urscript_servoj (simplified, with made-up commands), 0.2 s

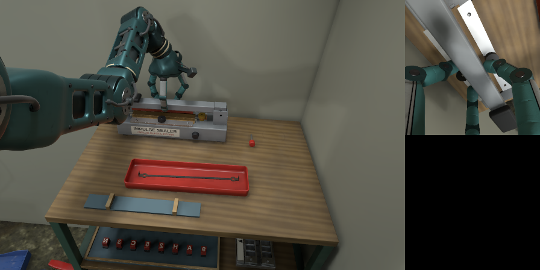R joints 6 52 59 -32 -91 -129, 641 -114 109, -6 2 -100, -43 90 5, 41, tips 0 -30 151, 23 13 155, -26 15 152. Torso joints 653. Base. Camera -88 -204 574, 78 -3 -63, 0 -100 4
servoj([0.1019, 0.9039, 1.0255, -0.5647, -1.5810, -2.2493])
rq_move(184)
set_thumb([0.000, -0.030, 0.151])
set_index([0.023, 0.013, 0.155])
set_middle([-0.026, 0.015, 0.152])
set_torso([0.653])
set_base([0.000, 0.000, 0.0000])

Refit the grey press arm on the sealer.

servoj([0.1042, 0.8947, 1.0088, -0.5633, -1.5574, -2.2371])
rq_move(209)
set_thumb([0.000, -0.024, 0.149])
set_index([0.006, 0.003, 0.148])
set_middle([-0.019, 0.011, 0.150])
set_base([0.000, 0.000, -0.0003])
